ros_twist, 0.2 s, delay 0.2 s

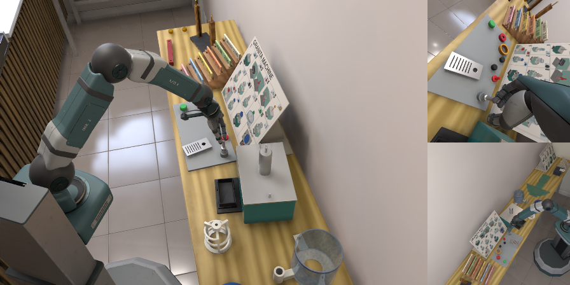R 513 -326 931, -31 -34 -89, 93 10 -36, 23, tips 15 28 124, 24 66 126, 6 66 125. Base. Camera -386 -654 1954, 63 25 -74, 31 -95 -6

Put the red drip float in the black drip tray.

twist: {linear: {x: 0.115, y: 0.021, z: -0.031}, angular: {x: 0.38, y: -0.63, z: -1.15}}
gripper: {position: 0.023}
thumb: {thumb_x: 0.000, thumb_y: 0.000, thumb_z: 0.000}
index: {index_x: 0.000, index_y: 0.000, index_z: 0.000}
middle: {middle_x: 0.000, middle_y: 0.000, middle_z: 0.000}
cmd_vel: {linear: {x: 0.000, y: 0.000}, angular: {z: 0.00}}
